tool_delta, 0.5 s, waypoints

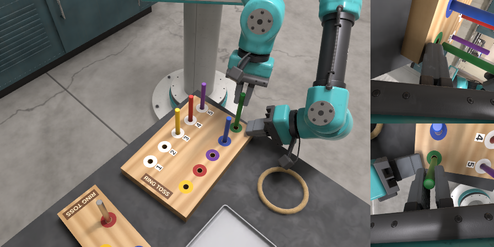R 140 554 500, -11 94 -33, -94 0 33, 11. L 176 647 477, -83 50 26, -47 -87 16, 0. Camera 691, 0 80 61, 100 0 0

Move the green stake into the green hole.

R498499506500500500489 L500494504501500500501
